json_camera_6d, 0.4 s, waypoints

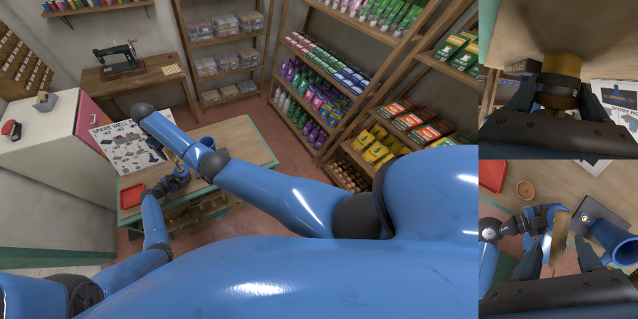R -321 -33 728, 0 54 84, 44 -76 48, 56. L -323 96 928, 45 -36 82, -85 -44 28, 67. Base. Camera 901, 0 -53 -85
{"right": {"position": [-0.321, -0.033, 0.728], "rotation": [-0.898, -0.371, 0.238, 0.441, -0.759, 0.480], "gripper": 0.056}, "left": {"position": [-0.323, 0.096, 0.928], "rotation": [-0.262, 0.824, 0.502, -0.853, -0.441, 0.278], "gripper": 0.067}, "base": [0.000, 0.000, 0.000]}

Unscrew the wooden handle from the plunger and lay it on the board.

{"right": {"position": [-0.320, -0.023, 0.745], "rotation": [-0.986, -0.139, 0.095, 0.168, -0.833, 0.527], "gripper": 0.016}, "left": {"position": [-0.322, 0.097, 0.927], "rotation": [-0.263, 0.822, 0.505, -0.849, -0.446, 0.283], "gripper": 0.057}, "base": [0.000, 0.000, 0.000]}
